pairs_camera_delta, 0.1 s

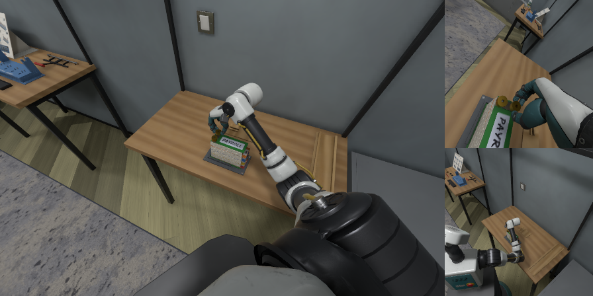R -14 -71 734, 0 64 77, -81 -45 37, 17, tips 14 31 124, 24 63 125, 6 63 125, -9 40 60, -20 39 54. Base. Head -34 49. Camera 660, 1 -64 -77

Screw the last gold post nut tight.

position x=+0 y=+1 z=+0 rotation rx=+0.1 ry=+17.9 rz=+21.8 grip=-15 thumb thumb_x=+2 thumb_y=+9 thumb_z=-2 index index_x=-2 index_y=-6 index_z=-2 middle middle_x=+0 middle_y=-4 middle_z=-2 ring ring_x=+0 ring_y=+0 ring_z=-1 little little_x=+0 little_y=+0 little_z=-1 | base forward=+0 left=+0 turn_left=+0.0 | head pan=+0.1 tilt=+0.0
